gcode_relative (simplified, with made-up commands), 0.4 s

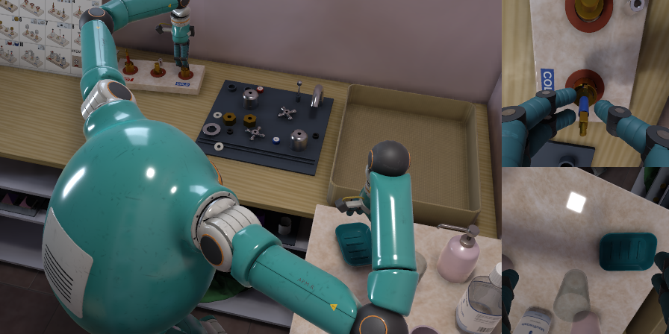R 303 -382 254, 0 1 -100, 50 87 0, 126, tips 0 -75 146, 12 74 147, -12 74 147. L 505 561 94, 0 0 -100, 74 67 0, 17, tips 0 17 145, 12 -17 147, -12 -16 146. Base. Camera -335 -725 1187, 46 51 -73, 75 -66 1

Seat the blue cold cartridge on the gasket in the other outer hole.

T2 G91 G1 X1.3 Y0.7 Z-5.9 A0.0 B0.0 C0.0 S20.3
